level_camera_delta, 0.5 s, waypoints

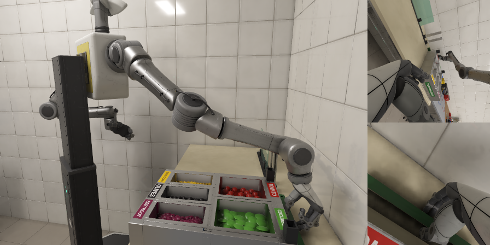R 342 459 651, -41 91 9, 89 42 -19, 33, tips 14 26 134, 26 75 136, 7 75 135, -11 44 71. L -333 275 1165, 3 -24 -97, -90 -43 8, 104, tips 9 10 133, 25 -112 135, 6 -113 135, -11 -113 131. Base. Camera 490, 0 21 98, 100 1 0

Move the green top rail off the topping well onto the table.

R500511500500500500488t501506500i500494500m500491500r500500500 L500500500t500500500i500500500m500500500 B500500500
